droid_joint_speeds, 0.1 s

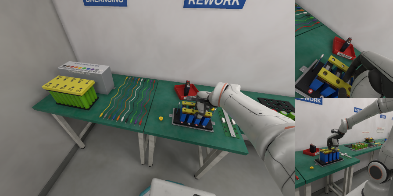R joints 5 -18 131 -5 33 -13, 521 -10 107, 3 -1 -100, 100 -3 3, 9, tips 24 44 154, 25 84 156, 9 64 89, -14 61 80, -31 59 73. Torso joints 353. Base. Camera 22 175 626, 72 16 -67, 22 -98 0

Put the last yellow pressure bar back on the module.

[0.03, 0.03, 0.04, 0.06, -0.07, -0.04, 1.00, 0.000, 0.000, 0.000, 0.000, 0.000, 0.000, 0.000, 0.000, 0.000, 0.000, 0.000, 0.000, 0.000, 0.000, 0.000, 0.000, 0.000, 0.000, 0.00]
